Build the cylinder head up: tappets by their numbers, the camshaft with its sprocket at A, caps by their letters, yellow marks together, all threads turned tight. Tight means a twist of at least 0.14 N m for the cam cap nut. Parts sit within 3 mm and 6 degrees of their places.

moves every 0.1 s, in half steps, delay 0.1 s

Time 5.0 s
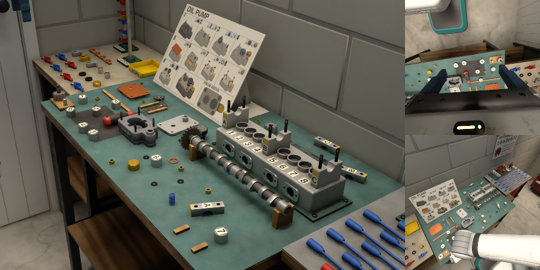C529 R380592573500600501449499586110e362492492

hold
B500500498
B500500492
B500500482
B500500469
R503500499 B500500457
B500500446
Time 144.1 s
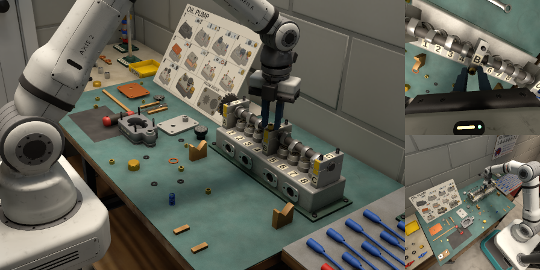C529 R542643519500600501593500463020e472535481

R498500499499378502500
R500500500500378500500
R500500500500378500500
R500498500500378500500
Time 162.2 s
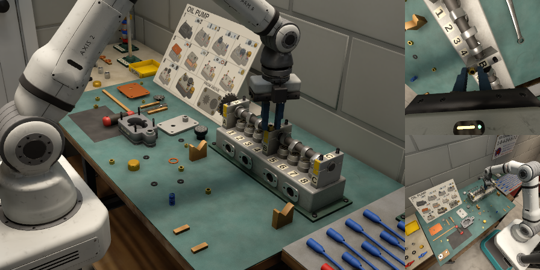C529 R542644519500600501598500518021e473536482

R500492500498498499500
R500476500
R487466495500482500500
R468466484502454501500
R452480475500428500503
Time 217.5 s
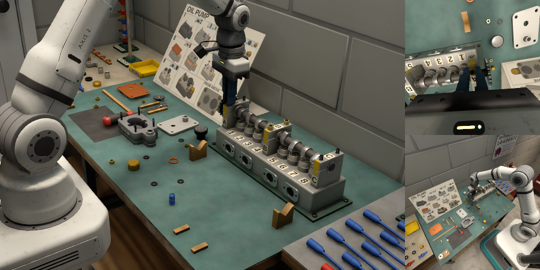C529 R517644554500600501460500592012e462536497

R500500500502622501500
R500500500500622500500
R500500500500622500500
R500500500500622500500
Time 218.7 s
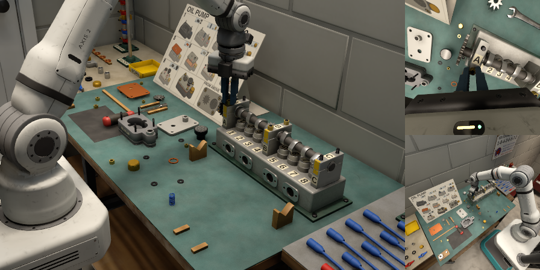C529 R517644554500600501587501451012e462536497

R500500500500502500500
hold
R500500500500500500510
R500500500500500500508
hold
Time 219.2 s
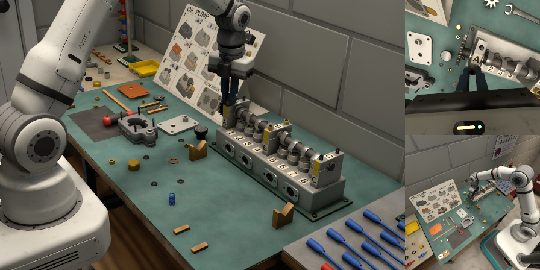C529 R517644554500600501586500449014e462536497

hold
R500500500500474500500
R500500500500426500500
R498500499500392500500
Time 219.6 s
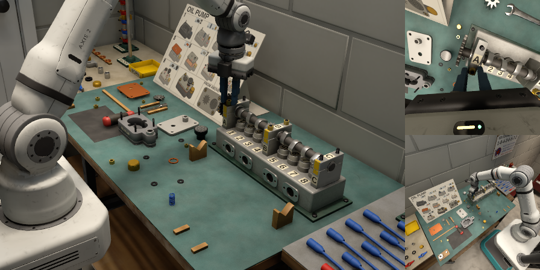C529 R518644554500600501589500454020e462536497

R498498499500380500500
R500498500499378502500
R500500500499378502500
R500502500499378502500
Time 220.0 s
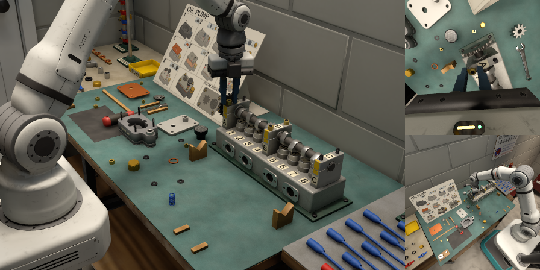C529 R517644554500600500594500533020e462536497

R500500500500378500500
R500498500500378500500
R500498500500378500500
R500498500499378502500
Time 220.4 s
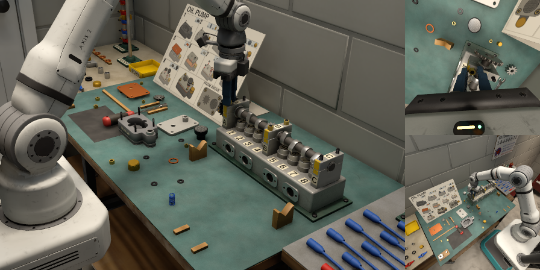C529 R517644554500600500536500593020e462536497

R500500500499378502500
R501500498500378500500
R499500497500378500500
R498498499500378500500
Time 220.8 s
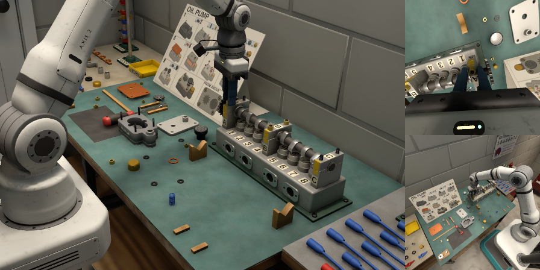C529 R518644554500600499461501592020e462536497

R500500500499378502500
R502500501499378502500
R500500500500378500500
R500500500502378501500
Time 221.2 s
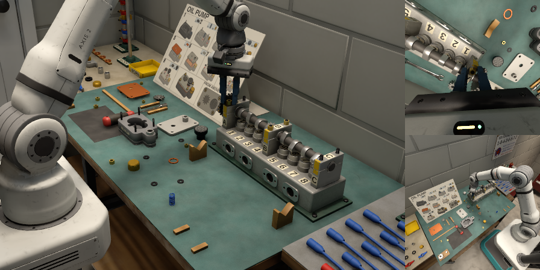C529 R518644554500600499402500519020e462536497

R498500499500378500500
R500500500500378500500
R499498502500376500500
R500498500500378500500
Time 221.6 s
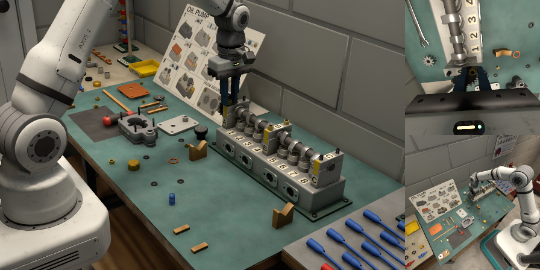C529 R517644554501600500422501437020e462536497

R500500500499378502500
R500500500499404502486
R500500500500450500500
hold
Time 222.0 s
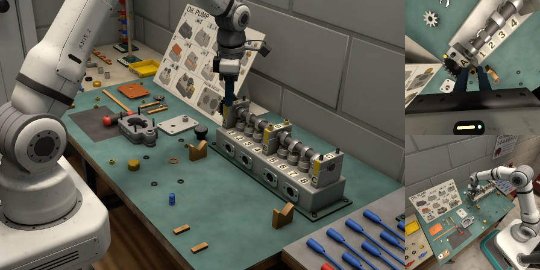C529 R518644554500600500493500400020e462536497

hold
hold
hold
R500500500502526501500
R500500500502572501500
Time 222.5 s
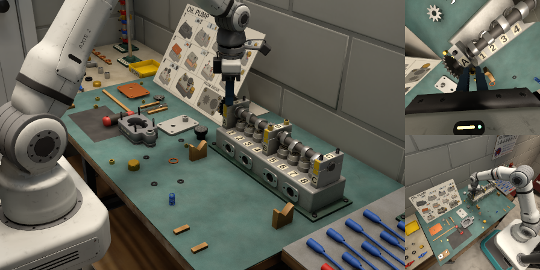C529 R518644554500600501499501400012e462536497

R500500500500608500500
R500500500500620500500
R500500500500622500500
R499500502500622500500
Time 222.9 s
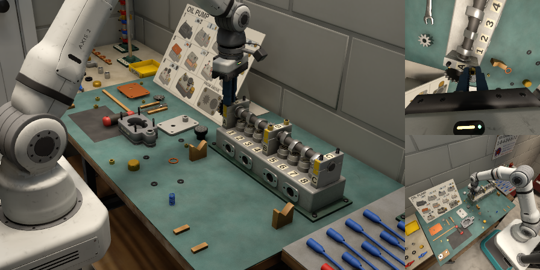C529 R518644554500600501438501421012e462536497

R499500502500622500500
R499500502502622501500
R499500502502622501500
R499500502502622501500
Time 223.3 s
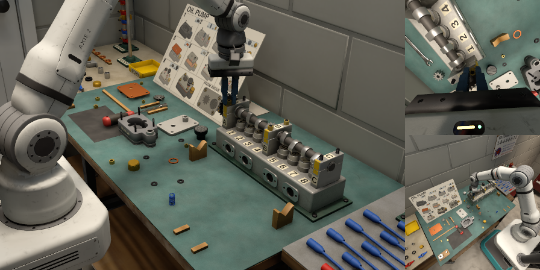C529 R517644554500600501400500497012e462536497

R500500500500622500500
R500500500500622500500
R500500500500622500500
R500500500502622501500
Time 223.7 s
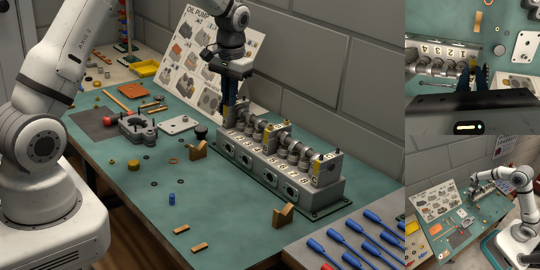C529 R517644554500600501433500574012e462536497

R500500500502622501500
R500500500500622500500
R500500500500622500500
R500500500500622500500
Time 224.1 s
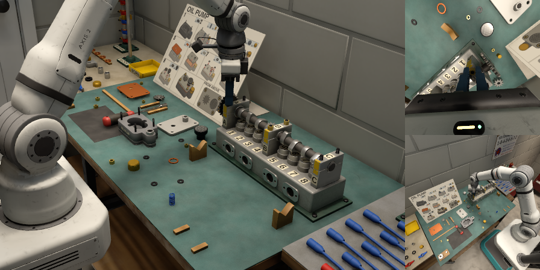C529 R517644554500600501503499600012e462536497

R500500500500622500500
R500500500500622500500
R500500500502622501500
R500500500502622501500
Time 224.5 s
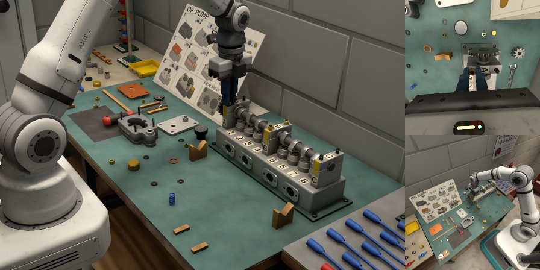C529 R517644554500600501585499553012e462536497

R500500500500624500500
R500500500500624500500
R500500500500596500500
R500500500500548500500
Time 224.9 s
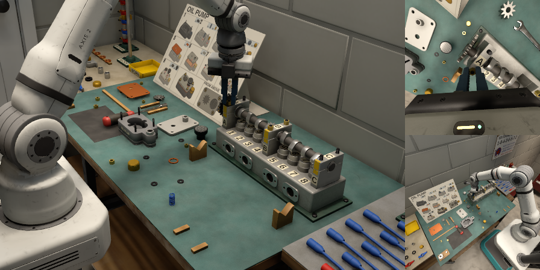C529 R517644554500600501595500469012e462536497

R500500500500514500500
hold
hold
R500500500500500500510
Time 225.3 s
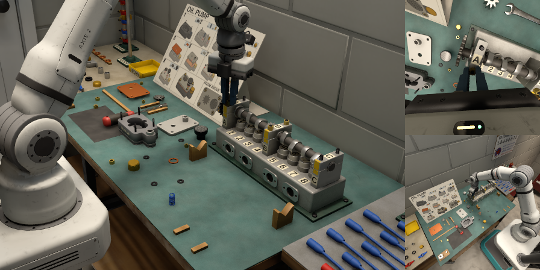C529 R518644554500600501586500449012e462536497

R500500500500500500508
hold
hold
R498498499500474500500
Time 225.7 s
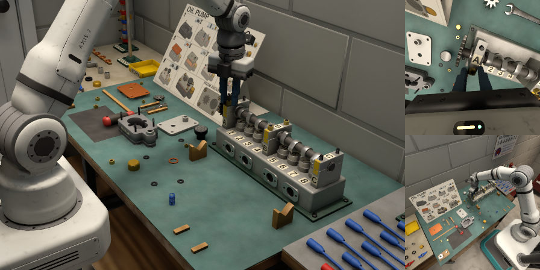C529 R518644554500600501586500449020e462536497

R498498499500428500500
R500498500499392502500
R500500500499380502500
R500500500499378502500
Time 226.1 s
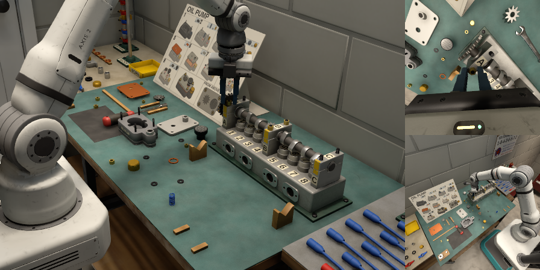C529 R517644554500600500600500501020e462536497

R498500499502378501500
R500500500502378501500
R501500498500378500500
R501500498500376500500
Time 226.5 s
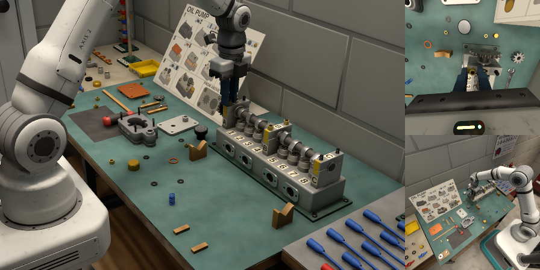C529 R517644554499600500564500577020e462536497

R500498500500378500500
R500498500500378500500
R500500500500378500500
R500500500499378502500
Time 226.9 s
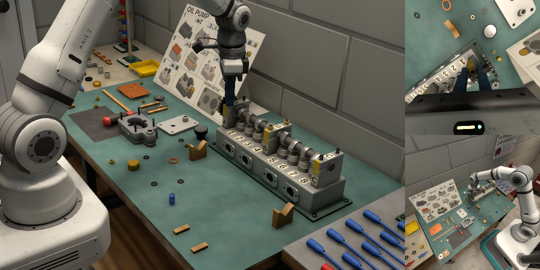C529 R517644554500600500482500598020e462536497

R500500500500378500500
R500500500500378500500
R498500499500378500500
R500498500500378500500
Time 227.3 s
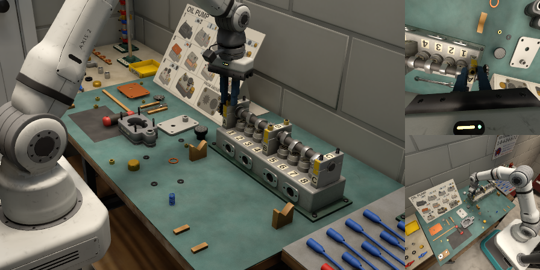C529 R517644554500600500413500550020e462536497

R500500500500378500500
R500500500500378500500
R500500500500378500500
R500498500500378500500
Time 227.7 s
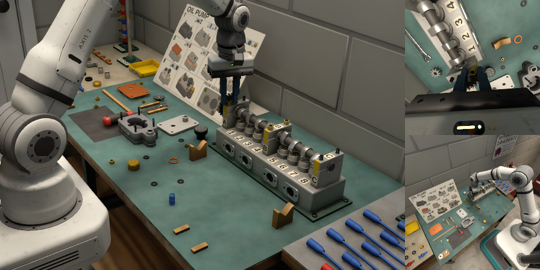C529 R518644554501600500406501465020e462536497

R500498500500378500500
R500500500500378500500
R500500500500378500500
R498500499500404500486
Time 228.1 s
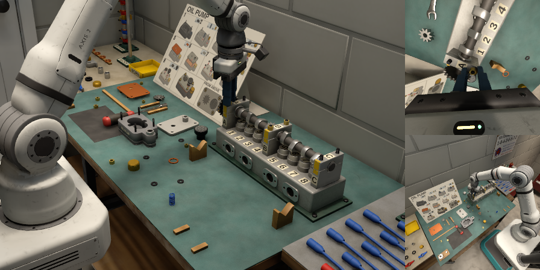C529 R518644554501600501466501406020e462536497

R498500499500450500500
R500500500
hold
R500500500500500500500
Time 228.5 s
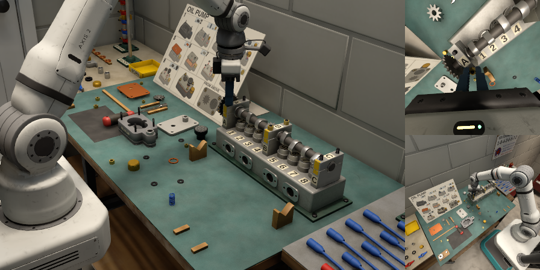C529 R517644554500600501499501400012e462536497

hold
R500500500500526500500
R500500500500574500500
R500500500500608500500
R500500500502620501500
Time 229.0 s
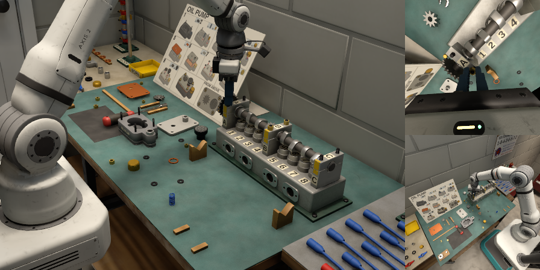C529 R517644554500600501476501403012e462536497

R500500500502622501500
R500500500500624500500
R500500500499624502500
R500500500499624502500
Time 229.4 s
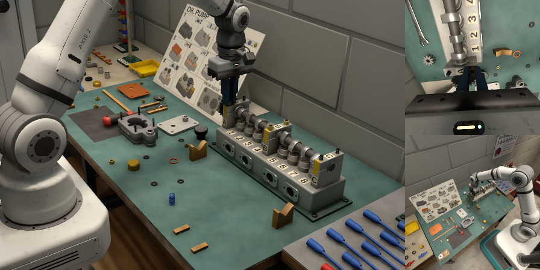C529 R517644554500600501411501455012e462536497

R500500500500622500500
R500500500500622500500
R500500500502624501500
R500500500502624501500
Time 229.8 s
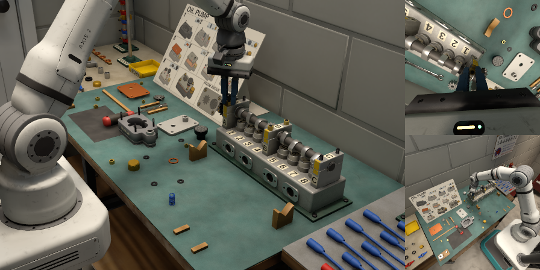C529 R517644554500600501408500540012e462536497

R500500500500622500500
R500500500500622500500
R500500500502624501500
R500500500502624501500
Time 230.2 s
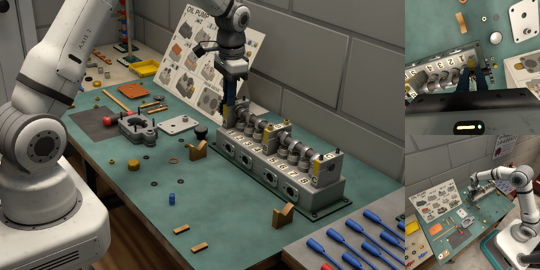C529 R518644554500600501473500596012e462536497

R500500500502624501500
R500500500500622500500
R500500500500622500500
R499500502500624500500
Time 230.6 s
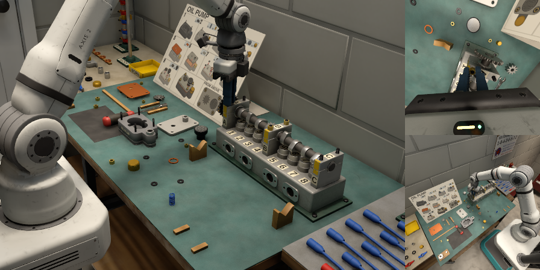C529 R518644554500600501557499582012e462536497

R499500502500624500500
R499500502502622501500
R500500500502596501500
R501500498500552500500
